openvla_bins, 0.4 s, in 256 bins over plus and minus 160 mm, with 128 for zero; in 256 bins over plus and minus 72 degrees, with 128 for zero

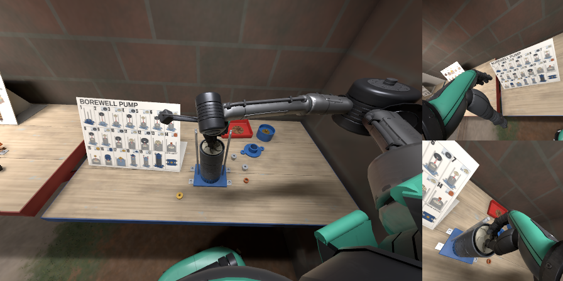R 3 5 481, 4 68 73, 11 -73 67, 11, tips 16 32 124, 23 56 125, 6 60 125, -10 43 56, -22 42 51. L -365 -74 191, -4 69 72, 34 69 -64, 96, tips 15 12 123, 21 -106 124, 4 -106 125, -13 -107 122, -28 -104 102. Base. Head -20 40. Camera 1311, 4 -69 -72

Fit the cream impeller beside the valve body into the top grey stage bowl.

127 137 138 128 128 128 1 128 133 126 128 127 127 127 126 128 128 128 128 128 128 128 128 128 128 128 128 128 255 128 128 128 128 128 128 128 128 128 128 128 128 128 128 128 128 128 128 128 128
